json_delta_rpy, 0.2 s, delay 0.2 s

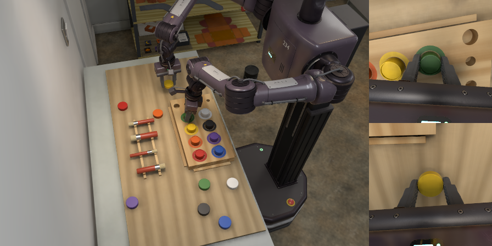R 474 -294 72, 0 1 -100, 100 -2 0, 44. L 447 -99 56, 16 -5 -99, -32 -95 0, 37. Base. Camera 758 803 1204, -20 -59 -78, -95 31 0

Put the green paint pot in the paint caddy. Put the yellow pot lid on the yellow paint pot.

{"right": {"grip": 0.31}, "left": {"grip": 0.44}}
